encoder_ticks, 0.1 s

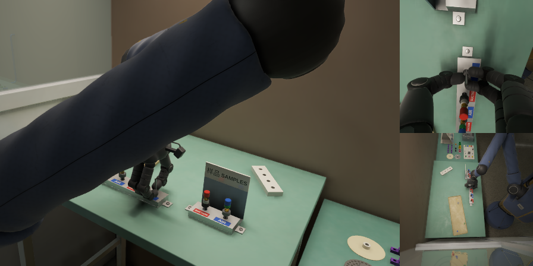R joints 29 133 -29 136 -66 30 -14, 337 -607 22, 0 0 -100, -69 72 -1, 2, tips 0 -14 159, 15 12 160, -15 8 159. Torso joints 433. Base. Camera -394 -479 501, 88 -30 -37, -28 -95 9
2383,3566,1716,3595,1294,2384,1894,2,0,-14,159,15,12,160,-15,8,159,433,0,0,2048

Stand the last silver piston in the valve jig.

2382,3565,1716,3595,1294,2383,1895,0,0,-13,159,15,11,160,-15,8,159,433,0,0,2048
